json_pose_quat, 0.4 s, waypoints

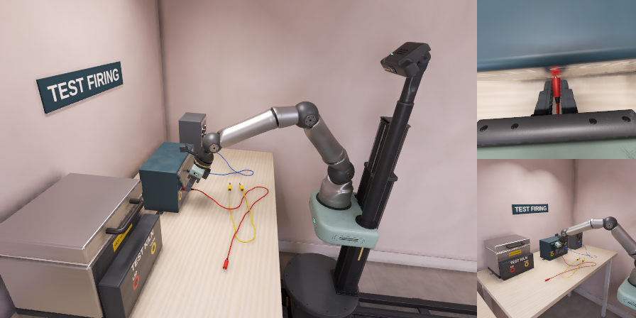R 688 229 70, 43 0 -90, 1 -100 1, 11. Base. Camera 424 1134 658, 7 -90 -44, -99 -10 6
{"arm": {"position": [0.688, 0.229, 0.070], "rotation": [0.002, 0.976, 0.007, 0.218], "gripper": 0.011}, "base": [0.000, 0.000, 0.000]}

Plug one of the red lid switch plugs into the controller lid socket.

{"arm": {"position": [0.699, 0.229, 0.071], "rotation": [0.000, 0.974, 0.007, 0.226], "gripper": 0.000}}
